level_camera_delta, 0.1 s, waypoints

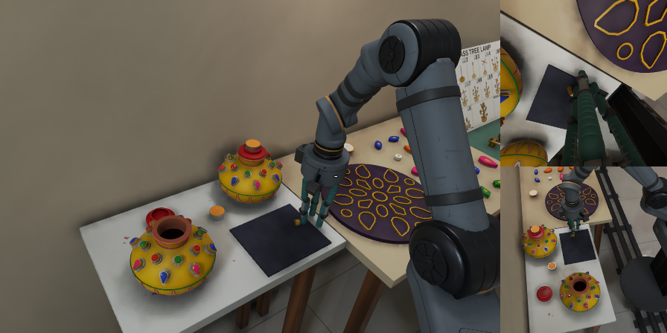R 202 643 681, 0 100 1, 95 -1 31, 30. Base. Camera 1426, 4 59 81, 100 -7 0

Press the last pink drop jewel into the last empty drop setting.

R496495499500501501500 B500500500
